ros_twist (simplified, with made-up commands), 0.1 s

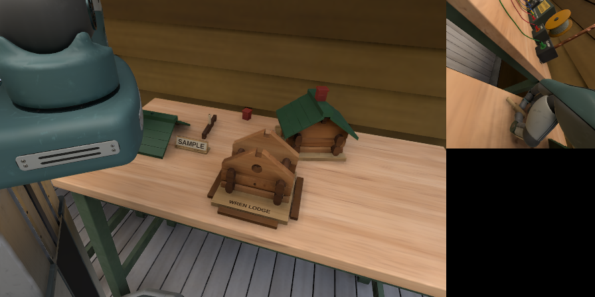R 96 547 818, 27 8 -96, -29 96 0, 2, tips 18 34 106, 18 58 108, 6 44 68. Base. Camera 132 -428 1375, 30 76 -57, 93 -35 2

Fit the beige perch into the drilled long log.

twist: {linear: {x: -0.049, y: -0.055, z: -0.007}, angular: {x: -0.14, y: 0.44, z: -0.50}}
gripper: {position: 0.001}
thumb: {thumb_x: 0.000, thumb_y: 0.000, thumb_z: 0.000}
index: {index_x: 0.000, index_y: 0.000, index_z: 0.000}
middle: {middle_x: 0.000, middle_y: -0.004, middle_z: 0.010}
cmd_vel: {linear: {x: 0.000, y: 0.000}, angular: {z: 0.00}}
